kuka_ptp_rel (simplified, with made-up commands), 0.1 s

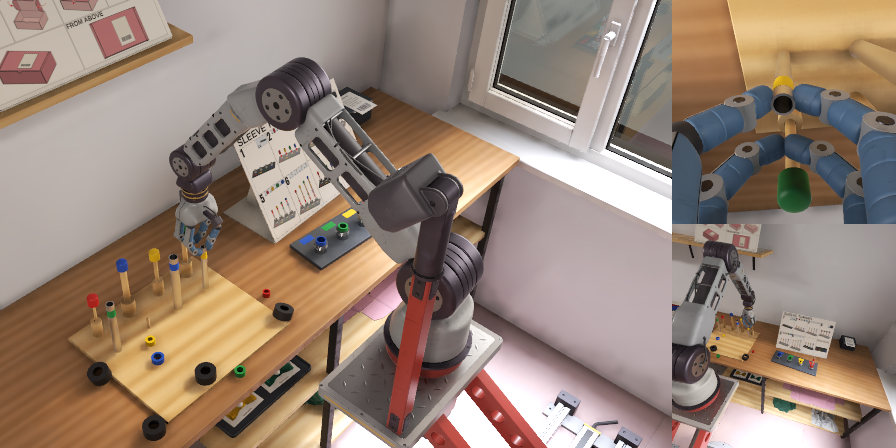R joints -5 49 93 0 38 -80, 859 51 142, 0 0 -100, 9 100 0, 9, tips 18 -13 146, 18 12 146, -18 6 143, -18 -6 143. Torso joints 475. Base. Camera -217 962 1425, 45 -61 -65, -77 -64 6

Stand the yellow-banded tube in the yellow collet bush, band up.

PTP_REL {A1 0.00, A2 -0.72, A3 0.02, A4 0.00, A5 0.71, A6 0.00}
GRIP(0.0)
